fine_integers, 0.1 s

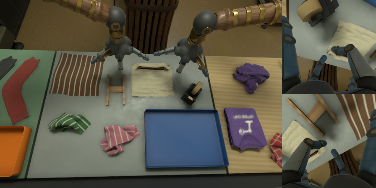R 422 -184 98, 0 2 -100, -99 -10 0, 28, tips 0 -24 179, 146 0 158, 0 24 179, -146 0 158. L 451 135 125, 0 -1 -100, 91 -41 1, 28, tips 0 24 179, 143 0 160, 0 -24 179, -145 0 158. Base. Camera 890 -125 800, -37 7 -93, 1 100 7
42207,-18404,9823,-23193,20934,188,2825,0,-2404,17879,14583,6,15752,7,2381,17884,-14557,11,15798,45103,13461,12528,26272,17092,11,2844,0,2397,17870,14344,-1,15989,2,-2408,17872,-14546,1,15814,0,0,0

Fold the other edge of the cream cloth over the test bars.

42720,-19480,10160,-23288,21020,73,2809,0,-2385,17872,14590,6,15743,6,2438,17911,-14590,13,15806,45966,13422,13172,25499,18388,33,2844,0,2379,17852,14679,-1,15659,2,-2396,17875,-14597,1,15788,4,0,-2
